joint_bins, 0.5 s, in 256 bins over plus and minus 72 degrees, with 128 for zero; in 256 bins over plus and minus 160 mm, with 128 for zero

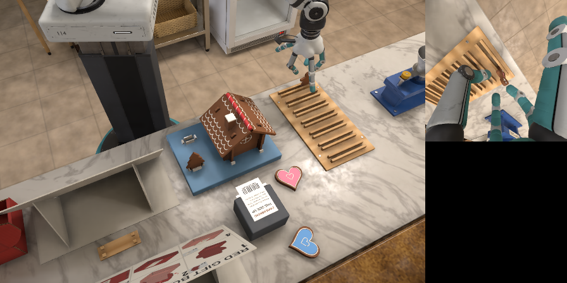R joints -84 68 55 3 52 -32, 123 725 125, -3 9 -100, -42 91 9, 42, tips 0 -29 146, 113 -37 129, 17 24 147, -17 23 146, -105 -34 136. Torso joints 858. Base. Camera 964 413 927, -55 -1 -83, 0 100 -2

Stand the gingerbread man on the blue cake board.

127 133 121 128 129 129 67 128 128 128 128 128 128 128 128 128 128 128 128 128 128 128 128 128 128 128
